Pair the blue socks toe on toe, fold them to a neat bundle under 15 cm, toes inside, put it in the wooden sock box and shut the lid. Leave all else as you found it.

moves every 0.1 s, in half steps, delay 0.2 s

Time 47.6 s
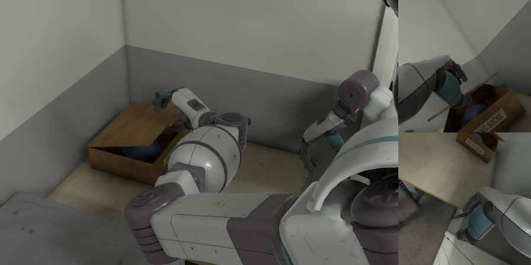C534 R591728549527595485416531545059t521518653i530598654m506598655e681701479 L480704576445567549550574455044t522474653i530410654m506410654e487669428

L510534497
L508530498t499499499
L506528498
L504524499
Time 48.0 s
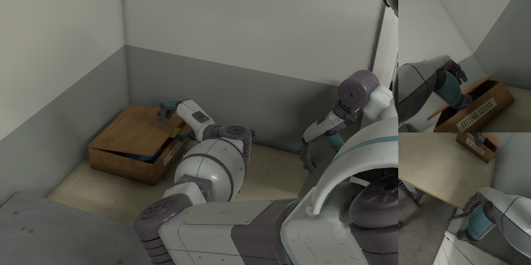C534 R591728549527595486416531545059t521518653i530598654m506598655e681701479 L483712575445567550549575455044t522474653i530410654m506410654e491674428

L506524498
L507524496t500499500
L509524495e513518494
L507514496e511514494
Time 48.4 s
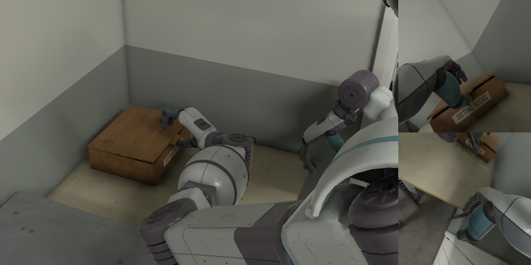C534 R591728549527595485416531545059t521518653i530598654m506598655e681701479 L484718575445567550549575455044t521474653i530410654m506410654e493676428

L504506499t500501500
hold
hold
hold
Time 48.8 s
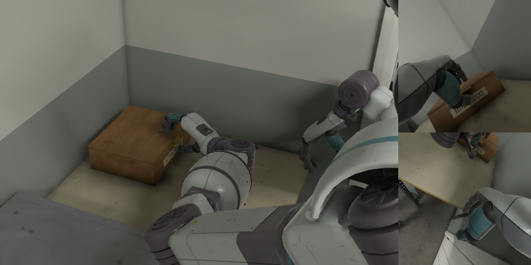C534 R591728549527595486416531545059t521518653i530598654m506598655e681701479 L486721574445567550549575455043t521474653i530410654m506410654e495679427

hold
L518492484t501505500i500495500m500495500
L534484470t501508500i500492500m500492500
L538470454497500499500t500511500i500490500m500490500
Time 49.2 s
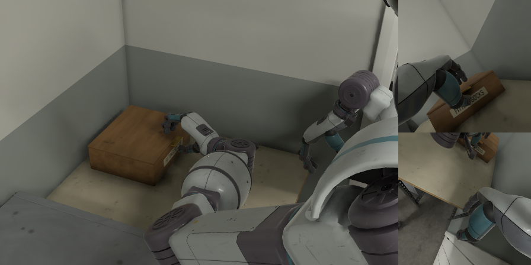C534 R591728549527595485416531545059t521518653i530598654m506598655e681701479 L486721574445567550549575455045t521475653i530409654m506409654e495679427

L531456446497502497500t500511500i500490500m500489500e464500461
L518444439494502494500t500511500i500489500m500489500e452490455
L505436437491502490500t500511500i500489500m500489500e447486452
L495430439488502489500t500511500i500489500m500489500e447482452
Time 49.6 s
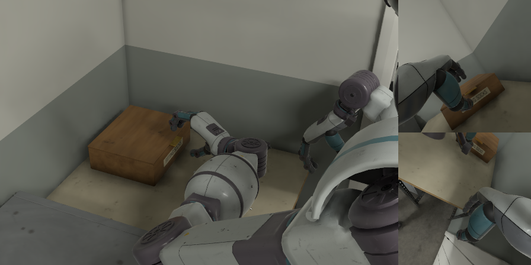C534 R591728549527595485416531545059t521518653i530598654m506598655e681701479 L493714564447568550550573453070t521487653i530397654m506396654e491681420

L488432443488502489500t500510500i500491500m500491500e448476456
L484438452491502490500e455474464
L486452464491502490500
L489474480
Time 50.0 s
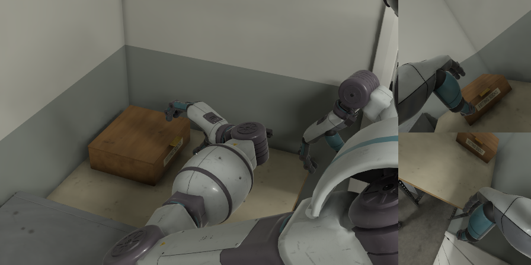C534 R591728549527595485416531545059t521518653i530598654m506598655e681701479 L492700551453576545554565447097t521501653i530383654m506383654e480677410

L494488494
L500500500
hold
hold
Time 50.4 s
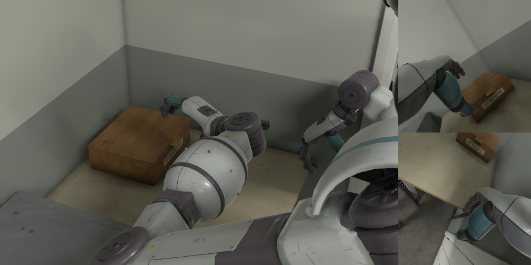C534 R591728549527595485416531545059t521518653i530598654m506598655e681701479 L491696547456579543556562445100t521503653i530382654m506382654e475674406

hold
hold
hold
hold
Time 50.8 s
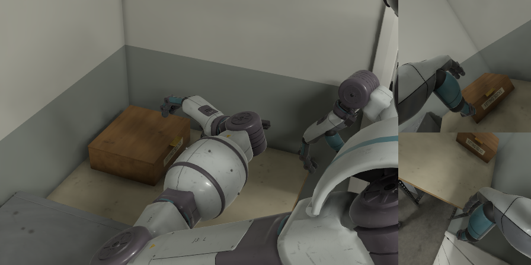C534 R591728549527595486416531545059t521518653i530598654m506598655e681701479 L491696548456579543556562445100t521503653i530382654m506382654e475674407

hold
hold
hold
hold
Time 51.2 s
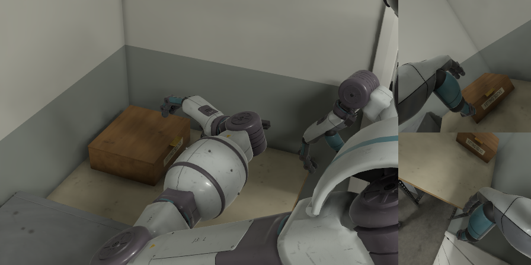C534 R591728549527595485416531545059t521518653i530598654m506598655e681701479 L491696548456579543556562445100t521503653i530382654m506382654e475674407

done
